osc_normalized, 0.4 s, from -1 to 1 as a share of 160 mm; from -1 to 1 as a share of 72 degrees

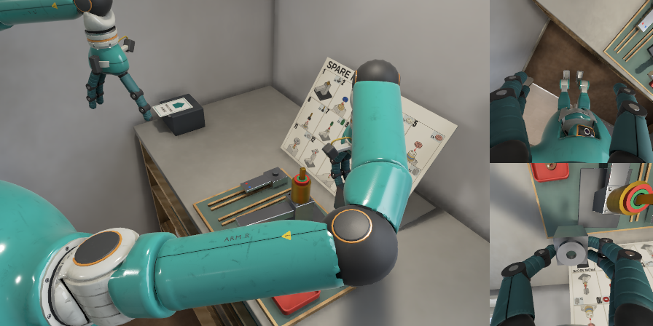R 497 -474 188, 0 0 -100, 60 80 0, 42, tips 0 -30 145, 12 29 146, -12 29 146. L 436 48 282, 0 0 -100, 0 -100 0, 126, tips 0 75 145, 12 -74 147, -12 -74 147. Base. Camera -107 -548 714, 69 37 -62, 45 -89 -3

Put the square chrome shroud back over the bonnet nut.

[0.015, 0.318, 0.437, 0.003, -0.004, -0.037, 0.57, 0.000, 0.000, 0.000, 0.000, 0.000, 0.000, 0.000, 0.000, 0.000, 0.000, 0.000, 0.000, 0.000, 0.000, 0.000, -1.00, 0.000, 0.000, 0.000, 0.000, 0.000, 0.000, 0.000, 0.000, 0.000, 0.000, 0.000, 0.000]
